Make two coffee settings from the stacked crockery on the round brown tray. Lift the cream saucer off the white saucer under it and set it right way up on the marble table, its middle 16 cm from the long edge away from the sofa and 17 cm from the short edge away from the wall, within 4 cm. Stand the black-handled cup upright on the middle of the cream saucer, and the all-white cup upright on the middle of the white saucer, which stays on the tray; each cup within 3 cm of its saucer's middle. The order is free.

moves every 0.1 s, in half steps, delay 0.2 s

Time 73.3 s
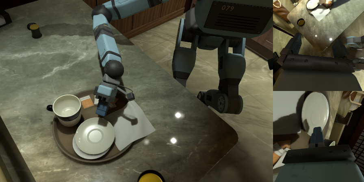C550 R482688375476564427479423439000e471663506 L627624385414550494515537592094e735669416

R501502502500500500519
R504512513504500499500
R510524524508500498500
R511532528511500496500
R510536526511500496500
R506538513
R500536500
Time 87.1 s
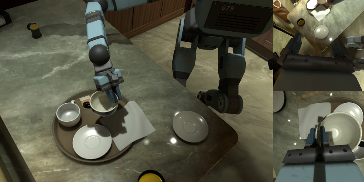C550 R499675384537578449422496438014e467649506 L627624385414551494515537592094e735669416

R604504502498486501500
R604504502500484500500
R606506502500484500500
R606506502500486500500
R604506502500486500500
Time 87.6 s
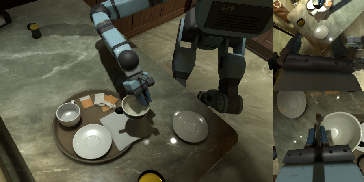C550 R528678384543578455431496428014e471658497 L627624385414551494515537592094e735669416

R604506502498486501500
R604506502498486501500
R606506502500486500500
R604508502500486500500
R599510502498486501500
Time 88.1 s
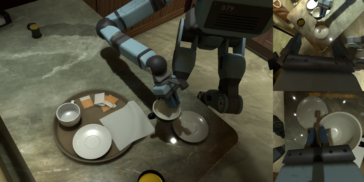C550 R557680384549578461441496419014e480668483 L627624385414551494515537592094e735669416

R591518502500488500500
R566532502500490500500
R539546502
R515552501497498499500
R503548501
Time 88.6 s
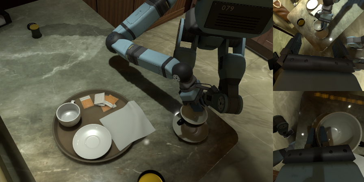C550 R582685385553578467452497413014e492676470 L627624385414550494515537592094e735669416

R498538501
R498526501
R500512500
hold
R500500500
